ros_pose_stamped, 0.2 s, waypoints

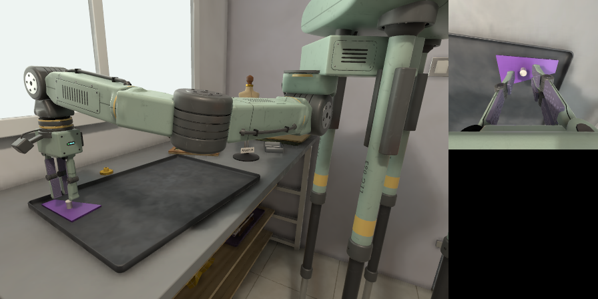R 810 118 55, 0 0 -100, 89 -45 0, 33. Base. Camera 443 665 319, -1 -96 -27, -100 0 2
pose: {position: {x: 0.8101, y: 0.1183, z: 0.0553}, orientation: {x: -0.853, y: -0.523, z: 0.000, w: 0.000}}
gripper: {position: 0.0327}
base: {forward: 0.0000, left: 0.0000, turn_left: 0.000}

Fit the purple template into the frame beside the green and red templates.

pose: {position: {x: 0.8093, y: 0.1176, z: 0.0383}, orientation: {x: -0.853, y: -0.523, z: 0.000, w: 0.000}}
base: {forward: 0.0001, left: 0.0000, turn_left: 0.000}
